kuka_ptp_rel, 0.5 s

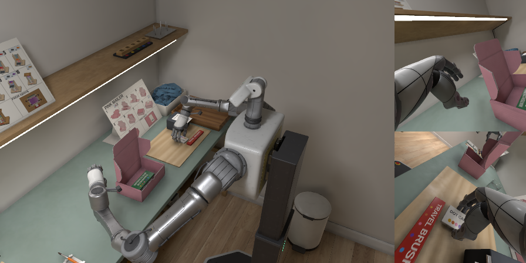R joints 35 52 -29 66 98 -79 -82, 623 -435 844, 0 1 -100, 11 99 1, 53, tips 13 14 134, 25 83 136, 7 83 136, -11 83 132. L joints 27 57 -43 89 -31 15 105, 684 225 1013, 34 -57 -74, -69 38 -61, 56, tips 13 -15 134, 24 -87 136, 7 -87 135, -12 -88 131. Torso joints 812. Base. Camera -267 1144 2171, 36 -73 -58, -89 -46 2

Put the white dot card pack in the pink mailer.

R: PTP_REL {A1 -0.06, A2 0.13, A3 0.05, A4 0.27, A5 0.04, A6 -0.03, A7 0.17}
R: GRIP(35.9)
R: SET_thumb({thumb_x -0.3, thumb_y 8.8, thumb_z -1.7})
R: SET_index({index_x -0.8, index_y -3.0, index_z -0.7})
R: SET_middle({middle_x 0.1, middle_y 0.7, middle_z -0.7})
R: SET_ring({ring_x 0.0, ring_y -1.8, ring_z 0.0})
L: GRIP(56.1)
